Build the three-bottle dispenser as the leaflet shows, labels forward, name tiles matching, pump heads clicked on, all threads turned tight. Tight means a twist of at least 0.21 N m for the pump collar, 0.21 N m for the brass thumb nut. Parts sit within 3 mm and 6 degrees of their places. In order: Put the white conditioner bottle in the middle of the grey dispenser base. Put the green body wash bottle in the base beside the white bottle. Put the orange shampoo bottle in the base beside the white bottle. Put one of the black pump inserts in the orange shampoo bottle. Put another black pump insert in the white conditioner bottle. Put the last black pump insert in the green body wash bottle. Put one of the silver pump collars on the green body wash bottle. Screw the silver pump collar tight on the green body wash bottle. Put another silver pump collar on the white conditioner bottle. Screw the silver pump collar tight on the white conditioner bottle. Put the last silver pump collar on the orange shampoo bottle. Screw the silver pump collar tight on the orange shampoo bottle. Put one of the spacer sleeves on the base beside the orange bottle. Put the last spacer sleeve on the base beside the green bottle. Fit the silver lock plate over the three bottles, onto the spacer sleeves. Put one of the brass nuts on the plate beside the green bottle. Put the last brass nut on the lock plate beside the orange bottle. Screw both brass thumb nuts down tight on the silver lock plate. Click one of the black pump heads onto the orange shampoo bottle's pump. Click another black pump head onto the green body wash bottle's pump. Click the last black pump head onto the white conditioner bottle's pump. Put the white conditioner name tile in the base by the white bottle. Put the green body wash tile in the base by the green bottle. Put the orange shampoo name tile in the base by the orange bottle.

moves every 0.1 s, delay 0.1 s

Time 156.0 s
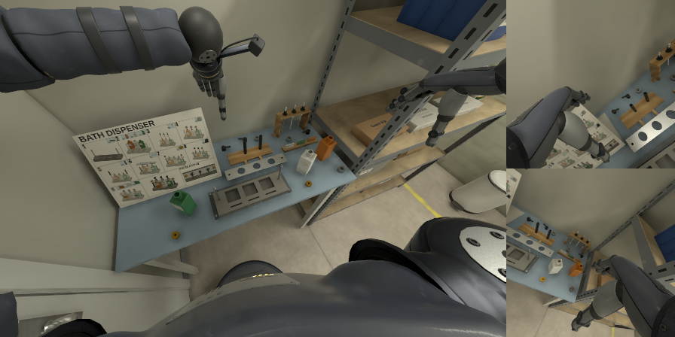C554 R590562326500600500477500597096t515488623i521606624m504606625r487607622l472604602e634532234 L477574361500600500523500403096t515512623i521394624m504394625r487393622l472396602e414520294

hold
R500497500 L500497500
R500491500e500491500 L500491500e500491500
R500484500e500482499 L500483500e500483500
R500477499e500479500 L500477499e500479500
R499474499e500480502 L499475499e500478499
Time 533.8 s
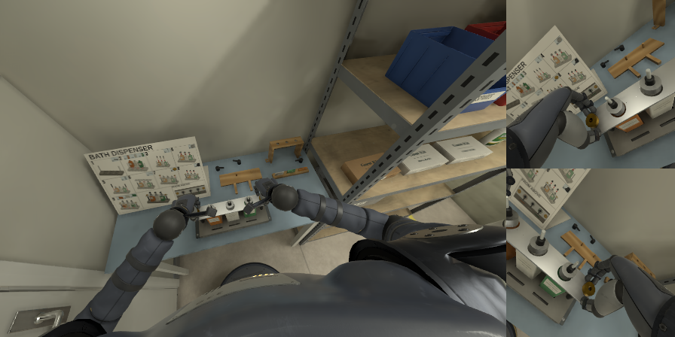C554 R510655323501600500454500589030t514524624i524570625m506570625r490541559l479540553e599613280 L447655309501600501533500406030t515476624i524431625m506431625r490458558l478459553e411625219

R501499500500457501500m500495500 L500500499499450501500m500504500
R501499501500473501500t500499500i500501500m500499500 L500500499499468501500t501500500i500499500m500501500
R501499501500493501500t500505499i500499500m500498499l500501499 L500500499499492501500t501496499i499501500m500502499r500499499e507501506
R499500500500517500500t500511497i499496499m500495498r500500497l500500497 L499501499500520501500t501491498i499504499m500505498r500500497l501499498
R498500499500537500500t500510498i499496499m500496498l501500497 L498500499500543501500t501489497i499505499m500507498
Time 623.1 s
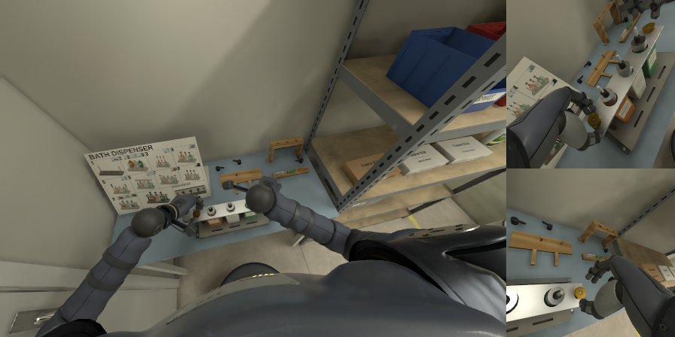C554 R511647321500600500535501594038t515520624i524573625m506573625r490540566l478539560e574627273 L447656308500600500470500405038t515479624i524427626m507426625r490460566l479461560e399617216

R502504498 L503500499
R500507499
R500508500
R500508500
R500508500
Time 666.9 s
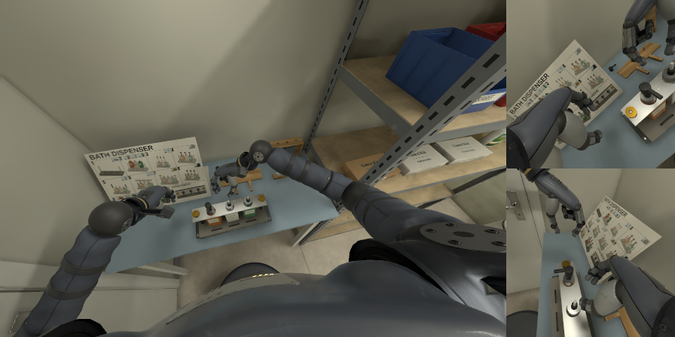C554 R476641324481591462409499542032t515523624i524570626m506570625r490541566l479539560e577610302 L429636306500600500505500400037t515479624i524427625m506428625r490459566l479461560e396615214

R543512531500528500500
R542512531500528500500
R543513530500528500500
R544513530499528500500
R543512531499528500500
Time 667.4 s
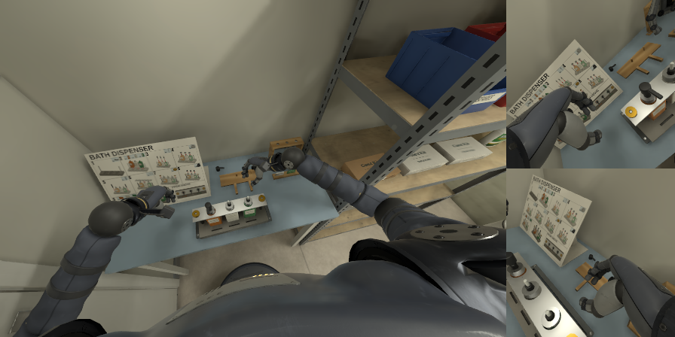C554 R500648342464590477444499583032t515523624i524570626m506570625r490541566l479539560e596610289 L429636306500600500505500400037t515479624i524427625m506428625r490459566l479461560e396615214

R542512531500528500500
R542513530500528500500
R542513530500528500500
R541513530500529500500
R542513530500529500500
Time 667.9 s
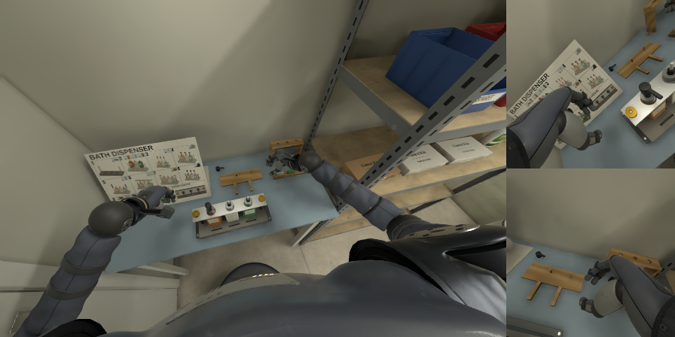C554 R523654360456590498494500600032t515523624i524570626m506570625r490541566l479539560e602612278 L429636306500600500505500400037t515479624i524427625m506428625r490459566l479461560e396615214

R541513530500529500500
R541513530500529500500
R540513530500528500500
R540512531500525500500
R540513531500521500500
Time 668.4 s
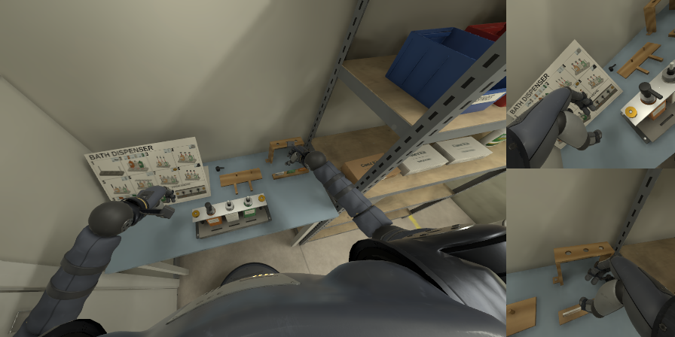C554 R547660378460589521546500589032t515523624i524570626m506570625r490541566l479539560e594619273 L429636306500600500505500400037t515479624i524427625m506428625r490459566l479461560e396615214

R540515531500512500500
R538517530
R533521526e503490520
R524525519e498493517
R513526511e493498511
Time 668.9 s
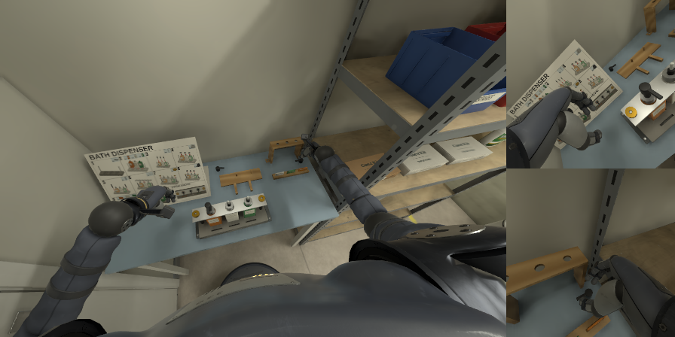C554 R567670393463589527559500581032t515523624i524570626m506570625r490541566l479539560e591617281 L429636306500600500505500400037t515479624i524427625m506428625r490459566l479461560e396615214

R504524504e491502506
R500515500e493502503
Re497501501
R499500500
hold
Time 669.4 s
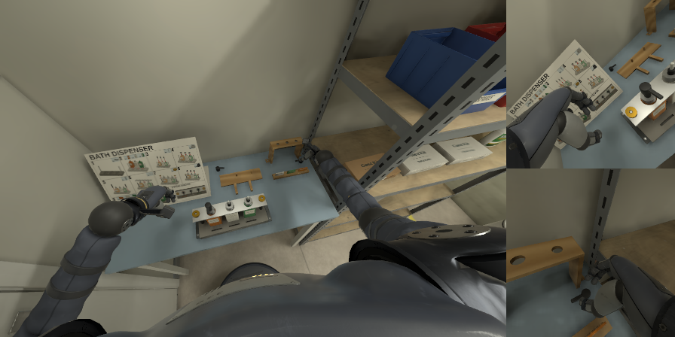C554 R570678395463589527559500581032t515523624i524570626m506570625r490541566l479539560e588617285 L429636306500600500505500400037t515479624i524427625m506428625r490459566l479461560e396615214

hold
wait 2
R499500501
hold
R500500500
hold
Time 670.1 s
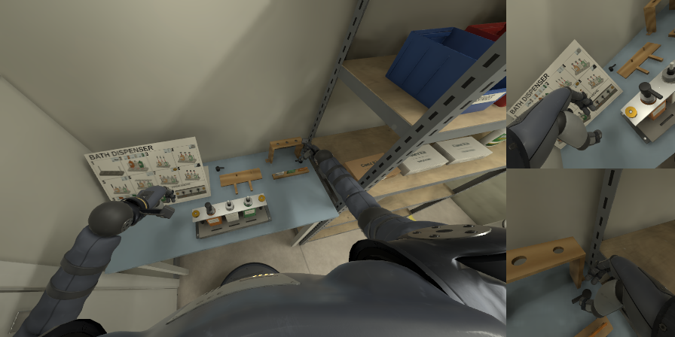C554 R569678395463589527559500581032t515523624i524570626m506570625r490541566l479539560e587617285 L429636306500600500505500400037t515479624i524427625m506428625r490459566l479461560e396615214

hold
R501508499
R501517499
R500518500
R499514500
R499508500
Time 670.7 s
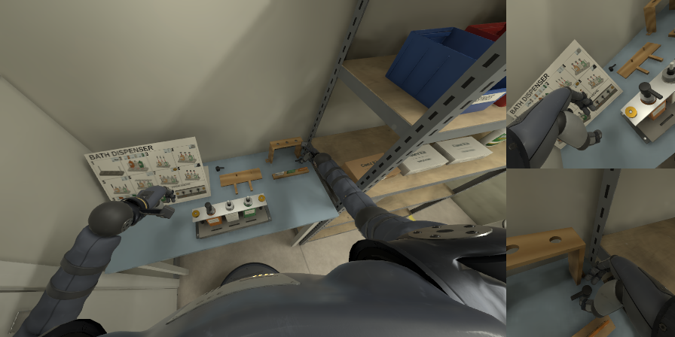C554 R570684395463589526559500581032t515523624i524570626m506570625r490541566l479539560e585617286 L429636306500600500505500400037t515479624i524427625m506428625r490459566l479461560e396615214

hold
hold
Rt500504500i500494500m500496500
Rt500505500m500495500
Ri500493500
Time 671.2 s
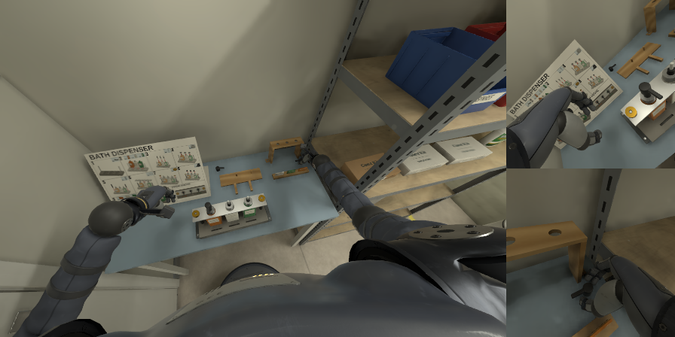C554 R570686395463589527559500581028t516524624i524568626m506568625r490541566l479539560e584618287 L429636306500600500505500400037t515479624i524427625m506428625r490459566l479461560e396615214

R500500500t499505500i500493500m500495500
Rt499504500i500493500m500495500
Rt500504500i500493499m500495500
Rt500499500i500498499m500495500
Rm500495500
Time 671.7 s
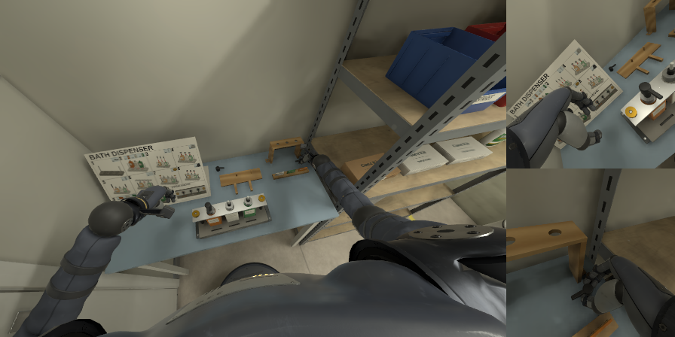C554 R570686395463589527559500581016t515529625i524559626m506561625r490541566l479539560e584618287 L429636306500600500505500400037t515479624i524427625m506428625r490459566l479461560e396615214

Rt501507498i499496499m500498499r500500499
Rt502519495i498491498m500496497r500500497l500501498
Rt502523493i498489497m500494496l501500497
Ri498489496m500493496r500500497
Ri498488496m500492497r500500497l501500497
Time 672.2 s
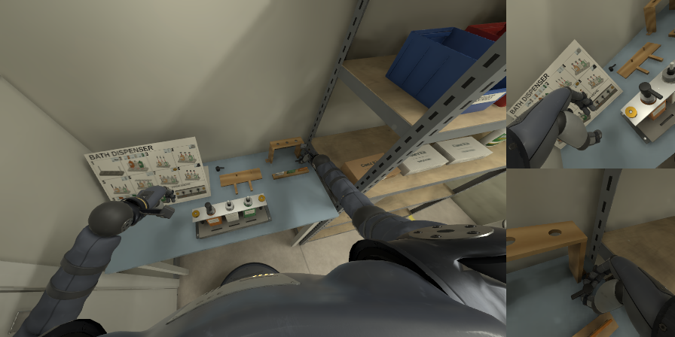C554 R570686395463589527559500581013t515531624i524559626m506560625r490541564l479539558e584618287 L429636306500600500505500400037t515479624i524427625m506428625r490459566l479461560e396615214

Rt502519494r500500497
Rr500500497l500500497
hold
Rr500500497l500500498
R499498499
R496486496500496500500
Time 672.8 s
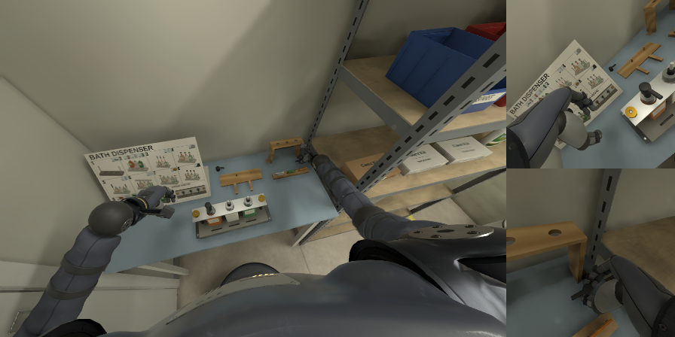C554 R570686395463589527559500581013t515531624i524558626m506560625r491540560l479539554e584618287 L429636306500600500505500400037t515479624i524427625m506428625r490459566l479461560e396615214

R492473491500490499500m499492496r499501498l500501499
R482470481500485499500t502521493i497488495m499491496
R472472472500481500500t503523492i497487495m499490495l500501499e533488484
R466475467500479501500t503526490i497486494m500489494r500501499l500501499e533485486
R465477465500478501500t504527490i497486494m500488494
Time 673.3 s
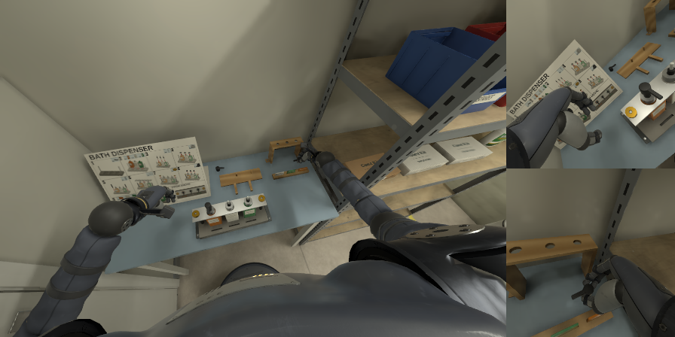C554 R561674387460590519541499591013t514531624i524557626m506560625r490541557l479540552e596615280 L429636306500600500505500400037t515479624i524427625m506428625r490459566l479461560e396615214

R464479464499478501500r500501499l500501499
R463479464499478500500r500501499
R463478464499478500500
R464477464499478501500
R464477465500478501500
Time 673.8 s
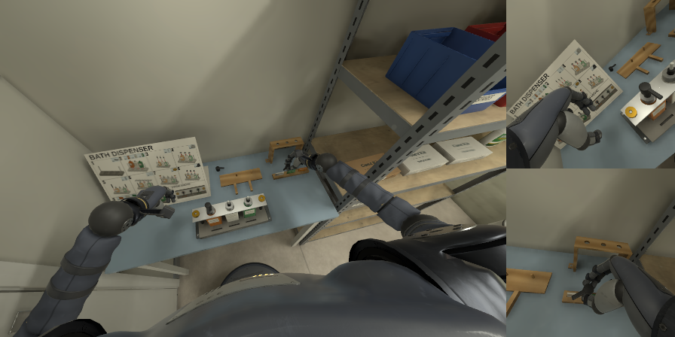C554 R542661367456590501501500600012t514531624i524557626m506560625r490542556l478541551e609607277 L429636306500600500505500400037t515479624i524427625m506428625r490459566l479461560e396615214

R464478465500477501500
R463478465499477500500
R463477466499478500500
R463477465500478501500
R463477465500478501500
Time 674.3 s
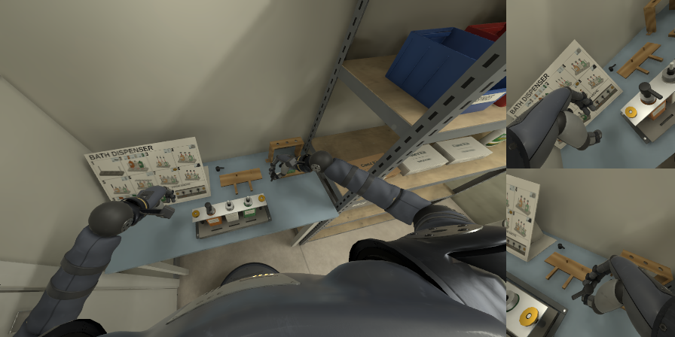C554 R522649347459590482460500592012t514531624i524557625m506560625r490543556l478541551e612600281 L429636306500600500505500400037t515479624i524427625m506428625r490459566l479461560e396615214

R462477465500479500500
R463478466499479500500
R466483468499480500500
R470491472500483500500t505527490i497486494
R479503480500488501500t505523492i497487495m499489496r500501500
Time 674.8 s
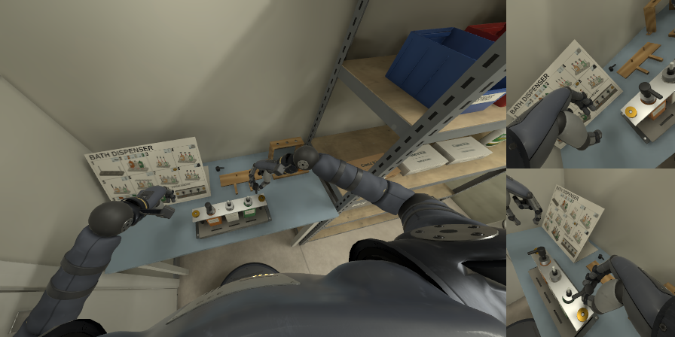C554 R502638327469589468428500569012t514531624i524557625m506560625r490543556l478541551e606602289 L429636306500600500505500400037t515479624i524427625m506428625r490459566l479461560e396615214

R489513489499492501500t505519494i497490496m499491497
R496510495499496500500
R499504499i497489496
Rt502519494m500493497
hold
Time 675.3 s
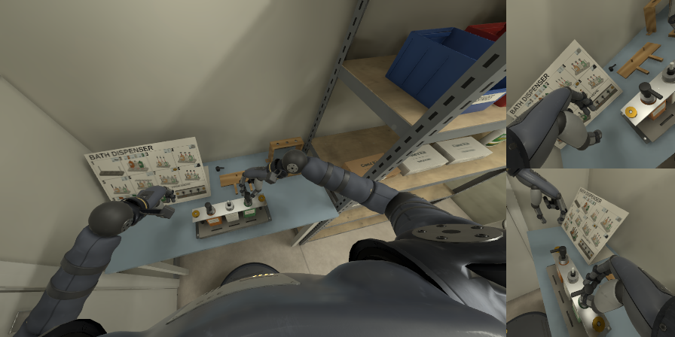C554 R496641321474589463419500559013t516531624i524558626m505559625r490543556l478541551e601605291 L429636306500600500505500400037t515479624i524427625m506428625r490459566l479461560e396615214

R500499500501499500500
R500499500503497498500
R499499499504495496500
R498499499504493496500
R499499499505493496500
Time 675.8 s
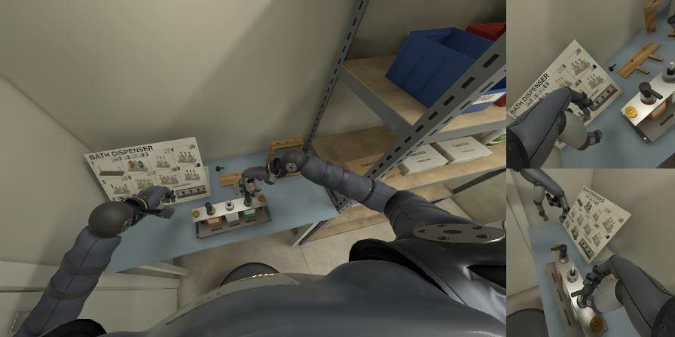C554 R496641321478591466417501555013t516531624i524558626m505559625r490543556l478541551e600604292 L429636306500600500505500400037t515479624i524427625m506428625r490459566l479461560e396615214

R499498500505493496500t500519494
R499498499504493496500
R499499500503496497500
R500500500
hold
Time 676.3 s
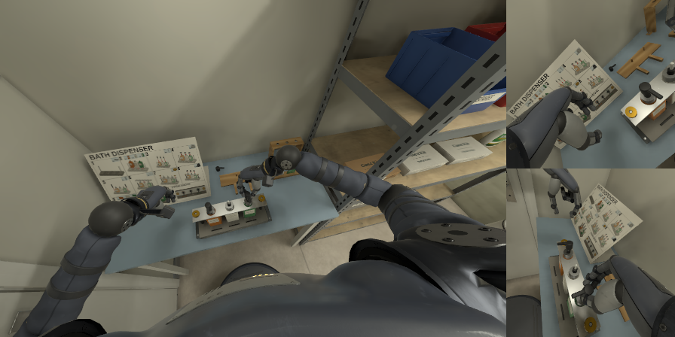C554 R496640321488595471411503545013t515531624i524558626m505560625r490543556l478541551e598603296 L429636306500600500505500400037t515479624i524427625m506428625r490459566l479461560e396615214

hold
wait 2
R500501500
R500501499501501500500
R500502499
R500503499
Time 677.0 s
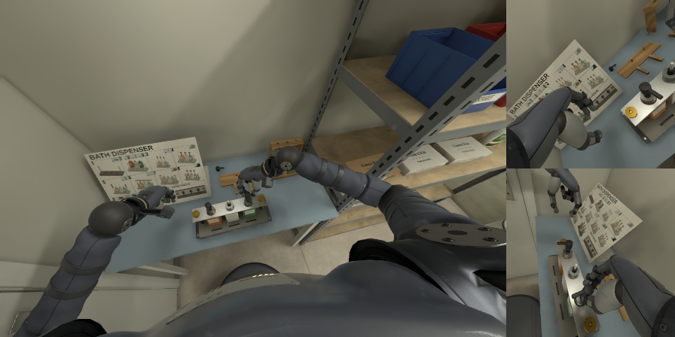C554 R496641320488595472411503546013t515531624i524557626m505560625r490543556l478541551e598604296 L429636306500600500505500400037t515479624i524427625m506428625r490459566l479461560e396615214

R500504500
R500504500
hold
Rt502520493i498488495m501492496
Rt502523492i498486494m501491495
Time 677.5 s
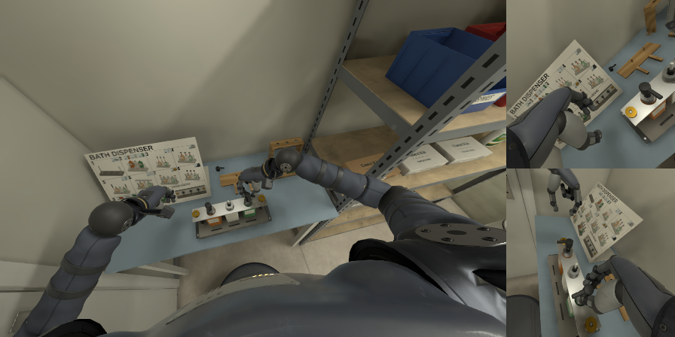C554 R496642321488595472411502546013t515531624i524557626m505560625r490543556l478541551e598604295 L429636306500600500505500400037t515479624i524427625m506428625r490459566l479461560e396615214

Rt502525491i497485494m500489495
Rt502523492i497487495m500490496
R500503500t503521493i497488495m499491496
R500505500t503524491i497487494m500489495
R500506500t504526490i496486494m499488495
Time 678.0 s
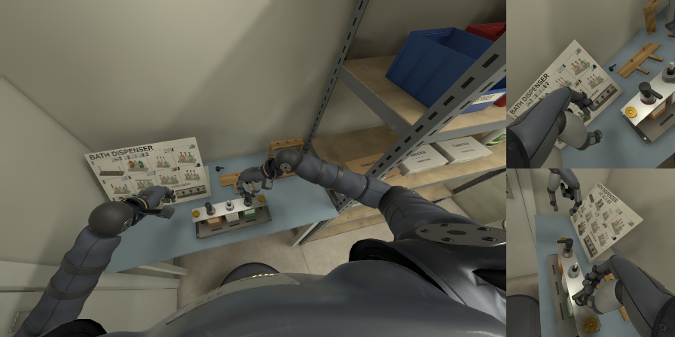C554 R496642321488595472411502546012t514531624i525556625m506560625r490543556l478541551e598604295 L429636306500600500505500400037t515479624i524427625m506428625r490459566l479461560e396615214

R500507500
R500507500
R500508500m500489495
R500509500
R500511500
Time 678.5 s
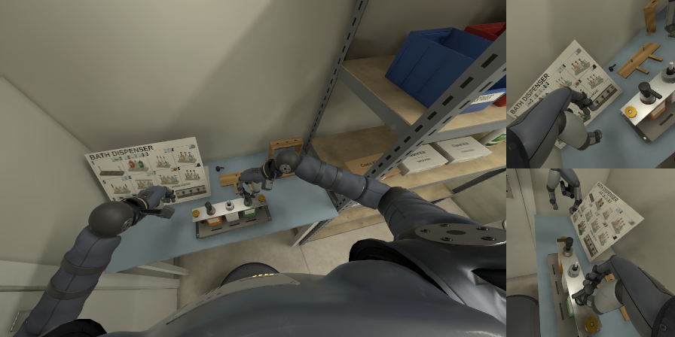C554 R496644321488595472411502546012t515531624i524557625m506559625r490543556l478541551e597605295 L429636306500600500505500400037t515479624i524427625m506428625r490459566l479461560e396615215

R500512500
R500510499
R501510499t503528490i497487495
hold
hold
R500505500
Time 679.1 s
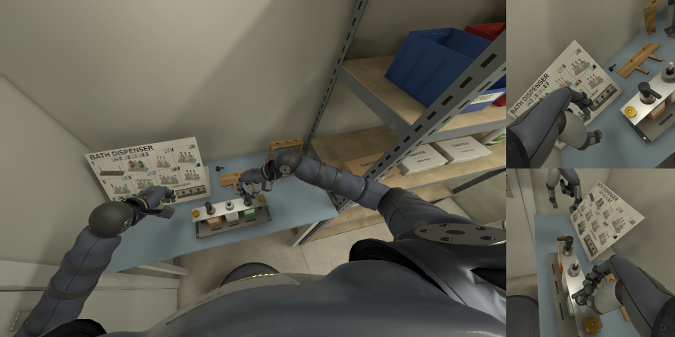C554 R496645321487595473411501546012t515530624i524557625m506559624r490543556l478541551e597605295 L429636306499600500505500400037t515479624i524427625m506428625r490459566l479461560e396615215

R500501499t502521493i498490496m500492496
R500501499t501507499i499496499m500497499
Rt500499500i500501500m500500499
Rt500497500i500502500m500502500
Rt500497500i500503500m500503500
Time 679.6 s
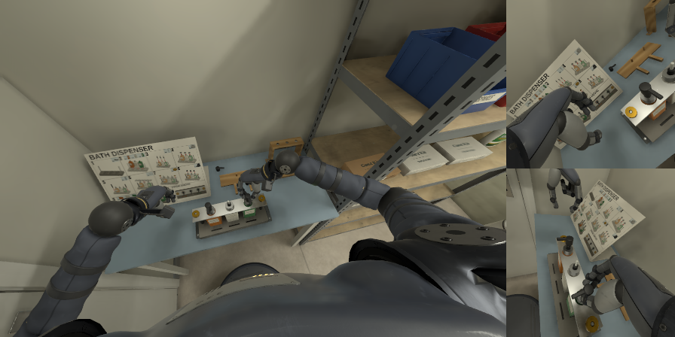C554 R496645321488595472411502546014t515529625i524558626m506560625r490543556l478541551e598605294 L429636306500600500505500400037t515479624i524427625m506428625r490459566l479461560e396615214

Rt500496500i500504500m500504500
Rt500492499i499512499m500509500r500498503l500499504
Rt500495500i499510500r500499503l500499503
Rt500498500r500498506l501498506
Rr500499504l500500503
